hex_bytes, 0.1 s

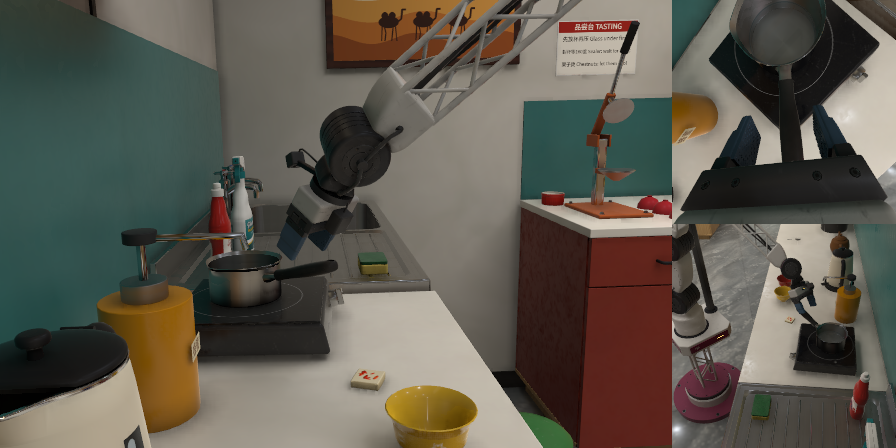R -57 205 909, -44 83 34, 62 0 79, 66. Camera 392, 0 19 98, 100 3 0

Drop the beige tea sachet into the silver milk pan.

71C7C775A83882878A4D8
